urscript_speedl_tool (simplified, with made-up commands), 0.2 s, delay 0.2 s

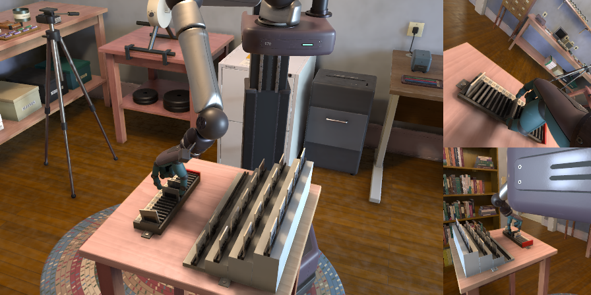R -126 663 908, 0 100 0, -94 0 35, 32, tips 15 14 124, 15 79 125, 6 45 63, -10 43 56, -22 42 51. Base. Camera 720, 1 51 86, 100 -2 0

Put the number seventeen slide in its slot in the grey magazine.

speedl(in_tool([0.049, -0.086, -0.069, 0.00, 0.00, -0.98]), a=5)
rq_move(163)
set_thumb([0.000, 0.000, 0.000])
set_index([0.000, 0.000, 0.000])
set_middle([0.000, 0.002, 0.024])
set_ring([0.003, -0.011, 0.019])
set_little([0.000, -0.008, 0.018])
set_base([0.000, 0.000, 0.00])
